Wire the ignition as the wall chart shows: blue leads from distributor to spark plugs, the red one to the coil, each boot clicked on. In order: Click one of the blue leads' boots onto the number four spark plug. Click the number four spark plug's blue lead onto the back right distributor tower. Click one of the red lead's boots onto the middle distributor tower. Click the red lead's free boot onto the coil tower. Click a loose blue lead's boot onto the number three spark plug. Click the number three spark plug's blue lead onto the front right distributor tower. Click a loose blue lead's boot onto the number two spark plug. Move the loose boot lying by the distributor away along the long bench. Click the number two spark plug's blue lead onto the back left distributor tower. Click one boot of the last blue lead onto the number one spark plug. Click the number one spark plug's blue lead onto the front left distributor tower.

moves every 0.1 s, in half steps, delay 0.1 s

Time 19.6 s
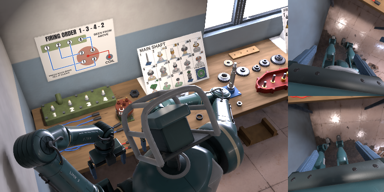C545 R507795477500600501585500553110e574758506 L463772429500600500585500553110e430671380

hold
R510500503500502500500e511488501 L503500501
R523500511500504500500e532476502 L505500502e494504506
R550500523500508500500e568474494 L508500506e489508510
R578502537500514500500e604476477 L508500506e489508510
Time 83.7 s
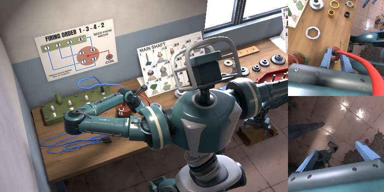C545 R646880556500600500592500460110e682762537 L500823549552582524544499410026e423763477

L479492458499516498500
L495494449498526501500
L510496444498534501500
L519496445500536500500
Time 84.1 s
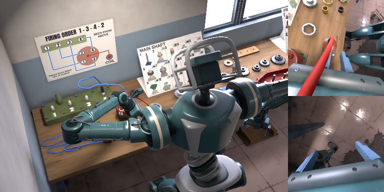C545 R646880555500600500592500460110e682762537 L497822539555582516530498404026e423765469

L520496447500534500500
L516498461500526500500
L511500475500516500500
hold
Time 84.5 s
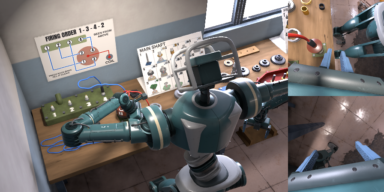C545 R646880555500600500592500460110e682762537 L500821529557582504508499400026e423765468

hold
L500500500
hold
hold
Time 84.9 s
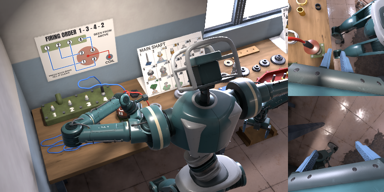C545 R646880556500600500592500460110e682762537 L500821528557582503506499400026e423765468

L488504502497498499500
L472508505493494498500
L456512507487484498500
L443514507480474496500
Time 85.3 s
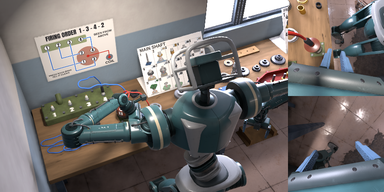C545 R646880556500600500592500460110e682762537 L496822529558581502510495401026e424766465

L443514507473464494500
L449514507468460494500
L452514508466458495500
L452514508466456495500
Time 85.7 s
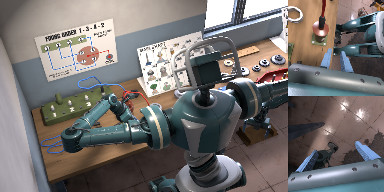C545 R646880556500600500592500460110e682762537 L485825531561579501535474410026e424767462

L453512505466456495500
L453512505466456495500
L452512508466456495500
L452512508468456494500
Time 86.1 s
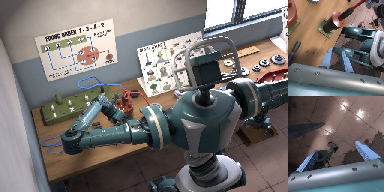C545 R646880556500600500592500460110e682762537 L474828533564577502560452436026e424768460

L455514509468456494500
Re499500498 L455514509466456495500e498494507
L453512512466456495500
L454512514468456494500
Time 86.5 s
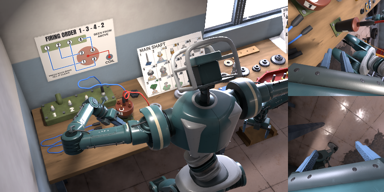C545 R646880555500600500592500460110e682762537 L464831535566575504573437473026e424767461

L456516513466458495500
L455514517466456495500
L456514519466456495500
L458514519468456494500
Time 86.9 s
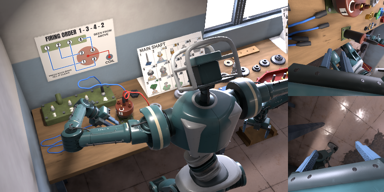C545 R646880556500600500592500460110e682762537 L454833539568573508572432514026e424768464

L458514521468456494500
L459516522466456495500
L462516524467458496500
L460516524469456496500
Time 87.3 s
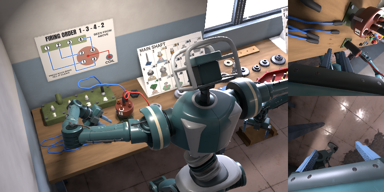C545 R646880555500600500592500460110e682762537 L446837543568572512558437552026e423768470

L460516524468456494500
L462516524466456495500
L460516526466456495500
L460514526468456494500
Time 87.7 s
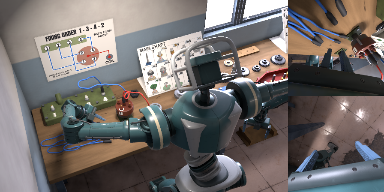C545 R646880556500600500592500460110e682762537 L437840549567573516533452582026e423769477

L460516524468456494500
L462516524469456496500e503516527
L462516526467456496500e504518530
L460516526466456495500e505518540
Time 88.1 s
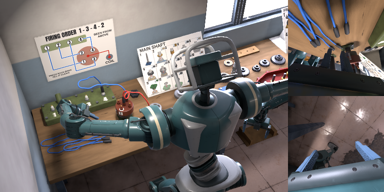C545 R646880555500600500592500460110e682762536 L429843555564574519501474597026e424772484

L459514529468458494500e509522544
L458516527473462494500e511524545
L465514522480472498500e511520539
L478508516487484500500e509518527
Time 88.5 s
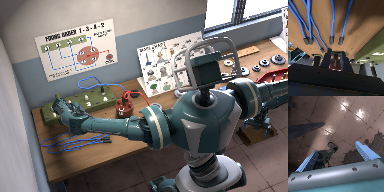C545 R646880556500600500592500460110e682762536 L420847561562576521472497596026e426777493

L489504506494492500500e503508516
L496502501
L498500501
hold
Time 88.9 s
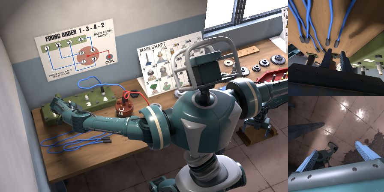C545 R646880556500600500592500460110e682762536 L418847562561577521467501594026e427778495

L500502500
L505506502
L513514506499502504500
L524528509498502507500
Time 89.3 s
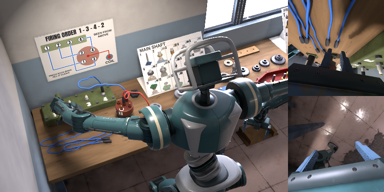C545 R646880555500600500592500460110e682762536 L418849562560577521467501594026e427778495

L534538512499502509500
L534540512499502509500
L525536511498502507500
L515528506
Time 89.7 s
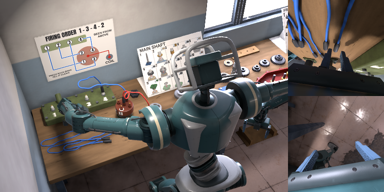C545 R646880555500600500592500460110e682762536 L425856565556581519469500595026e427779496

L507522502
L503514501501500502500
L503510501
hold
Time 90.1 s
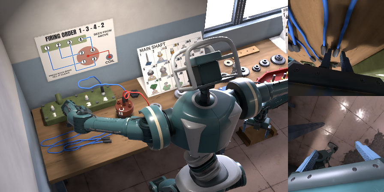C545 R646880555500600500592500460110e682762536 L426861565555582518469500595026e428781496

hold
L500498500500500500474
hold
hold
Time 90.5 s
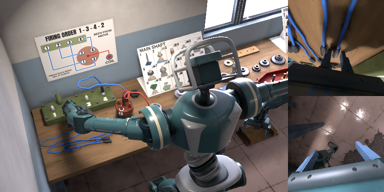C545 R646880556500600500592500460110e682762536 L427861565554582518469500595020e428781496

hold
hold
hold
L500490500500502500500
L500476500503504501500
